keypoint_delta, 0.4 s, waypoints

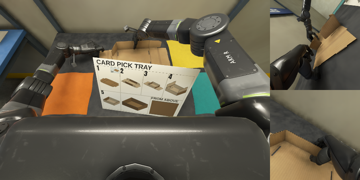R -5 541 588, -21 98 -6, -7 4 100, 29, tips 15 25 124, 21 70 126, 4 69 125, -12 70 122, -28 72 109. L -252 555 524, 41 82 41, -86 50 -14, 29, tips 16 -16 107, 16 -78 108, 6 -44 75, -10 -40 66, -22 -39 60. Base. Head 0 66. Camera 573, 0 92 39, 100 0 0

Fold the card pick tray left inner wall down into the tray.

R501500500501501496500501505t500499500i500501500m500500500r500500500l500500500 L500502500504497500497501499t501501500i500500500m500500499r500500500l500500500 B500500500
